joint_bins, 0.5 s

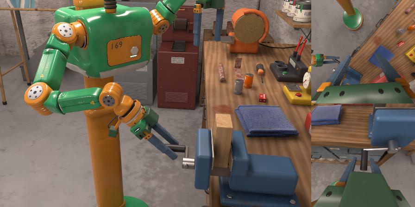R joints 43 41 -48 102 63 -59 0, 459 -61 947, 44 55 -71, 71 -70 -10, 42. L joints 153 31 -128 83 -41 101 -142, 338 173 1188, 0 0 -100, 0 100 0, 80. Torso joints 837. Camera 958 -504 1435, -70 54 -46, 61 79 0

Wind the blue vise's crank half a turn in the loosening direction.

129 119 125 116 124 132 124 134 128 128 128 129 128 128 128 255 128
